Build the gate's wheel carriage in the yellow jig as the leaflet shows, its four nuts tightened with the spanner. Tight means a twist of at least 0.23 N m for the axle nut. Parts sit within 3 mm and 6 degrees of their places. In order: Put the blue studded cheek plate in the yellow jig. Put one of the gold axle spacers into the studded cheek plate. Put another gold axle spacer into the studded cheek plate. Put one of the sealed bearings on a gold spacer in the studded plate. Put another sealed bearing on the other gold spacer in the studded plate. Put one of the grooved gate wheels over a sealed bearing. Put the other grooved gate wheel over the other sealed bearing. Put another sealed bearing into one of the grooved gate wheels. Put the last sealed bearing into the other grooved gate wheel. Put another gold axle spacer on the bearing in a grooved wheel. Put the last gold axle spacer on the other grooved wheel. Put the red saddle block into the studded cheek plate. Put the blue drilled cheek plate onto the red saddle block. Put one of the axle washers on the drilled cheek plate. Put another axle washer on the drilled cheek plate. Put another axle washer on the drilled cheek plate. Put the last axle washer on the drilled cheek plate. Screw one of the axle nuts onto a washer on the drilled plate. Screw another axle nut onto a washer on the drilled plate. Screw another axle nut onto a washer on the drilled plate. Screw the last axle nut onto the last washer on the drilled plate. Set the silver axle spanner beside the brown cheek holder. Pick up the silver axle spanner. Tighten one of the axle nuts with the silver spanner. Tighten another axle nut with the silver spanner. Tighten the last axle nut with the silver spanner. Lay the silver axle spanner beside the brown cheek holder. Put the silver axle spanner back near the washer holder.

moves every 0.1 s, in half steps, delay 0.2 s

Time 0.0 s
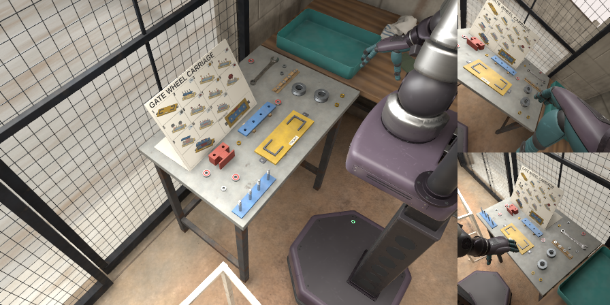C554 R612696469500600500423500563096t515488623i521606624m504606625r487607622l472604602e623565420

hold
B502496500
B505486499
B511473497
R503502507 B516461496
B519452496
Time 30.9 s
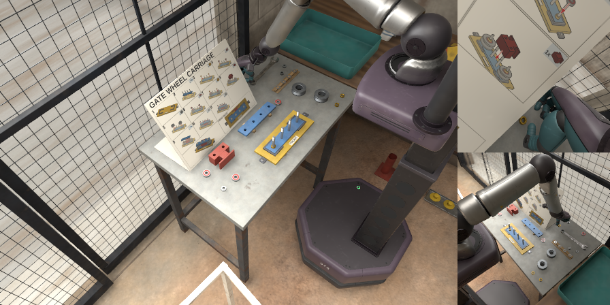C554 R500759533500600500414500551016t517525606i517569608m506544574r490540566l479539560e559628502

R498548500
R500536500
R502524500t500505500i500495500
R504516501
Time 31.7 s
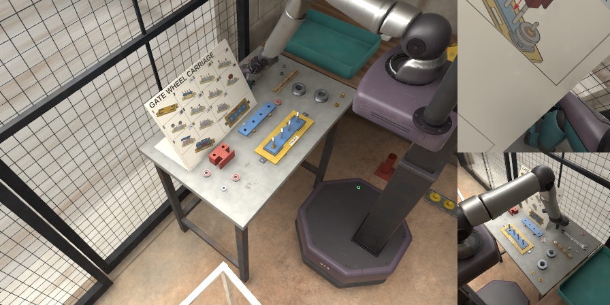C554 R500771533500600500414500552010t517530606i518565608m506544574r490540566l479539560e556639502

Rt501499500i500499500
Rt501501499i500498499m500500499r500500499l500500499
Rt501504498i501496498m501500497r500500497l501500497
R504498499t500505497i501495497
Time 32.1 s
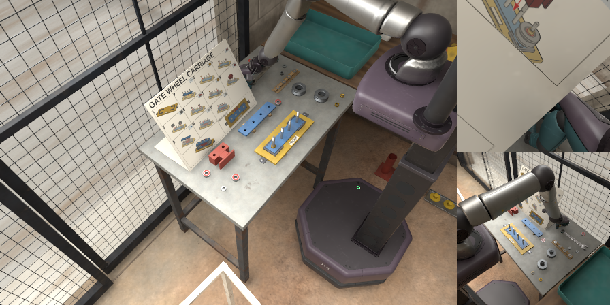C554 R500771533500600500414500552007t517530607i518561608m506544574r490540566l479539560e556639502

R504492499t500505498i501494498m500500497r500500497l501501497
R509480495t500505498m500500497r500500497l501501497
R520468491i501493497m500500497
R540458480m500500497r500500497l500500498
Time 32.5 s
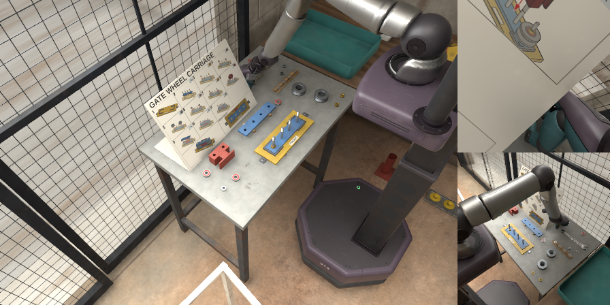C554 R500770533500600500414500552005t518532606i518560608m506544571r490540563l479539556e556639502

R562454468m500500497l500500498
R583454455m500500497r500501497l500500498
R595458443498502500500
R599462434498504500500m500500497r500501498l500501498
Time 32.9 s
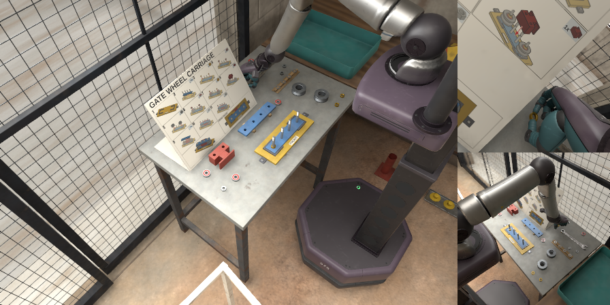C554 R507764529500600500414500552005t518533606i518560608m506544567r490540560l479540553e558631501

R598466425498506500500
R593468417500506500500m500501498r500501498
R588470412500506500500
R583470407500508500500
